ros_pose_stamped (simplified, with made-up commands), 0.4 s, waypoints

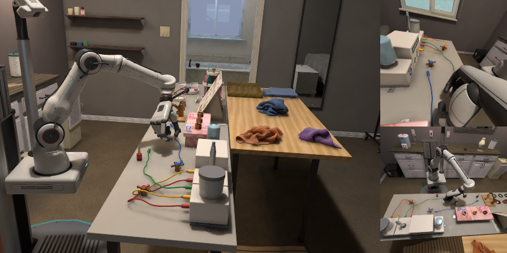R 619 102 61, 36 -13 -92, -56 -83 -10, 15, tips 24 41 155, 24 93 156, 9 61 105, -14 57 94, -30 55 85. Base. Camera 547 -1403 672, 9 94 -34, 100 -8 4
pose: {position: {x: 0.6187, y: 0.1016, z: 0.0607}, orientation: {x: 0.935, y: -0.295, z: 0.195, w: 0.007}}
gripper: {position: 0.0151}
thumb: {thumb_x: 0.0243, thumb_y: 0.0408, thumb_z: 0.1548}
index: {index_x: 0.0242, index_y: 0.0930, index_z: 0.1563}
middle: {middle_x: 0.0091, middle_y: 0.0614, middle_z: 0.1054}
ring: {ring_x: -0.0139, ring_y: 0.0569, ring_z: 0.0938}
little: {little_x: -0.0300, little_y: 0.0555, little_z: 0.0847}
base: {forward: 0.0000, left: 0.0000, turn_left: 0.000}

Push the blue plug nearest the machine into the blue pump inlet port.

pose: {position: {x: 0.6346, y: 0.0290, z: 0.0548}, orientation: {x: 0.845, y: -0.499, z: 0.189, w: 0.041}}
thumb: {thumb_x: 0.0243, thumb_y: 0.0406, thumb_z: 0.1548}
index: {index_x: 0.0242, index_y: 0.0931, index_z: 0.1561}
middle: {middle_x: 0.0091, middle_y: 0.0615, middle_z: 0.1056}
ring: {ring_x: -0.0140, ring_y: 0.0569, ring_z: 0.0939}
little: {little_x: -0.0300, little_y: 0.0559, little_z: 0.0842}
base: {forward: 0.0001, left: -0.0001, turn_left: 0.000}
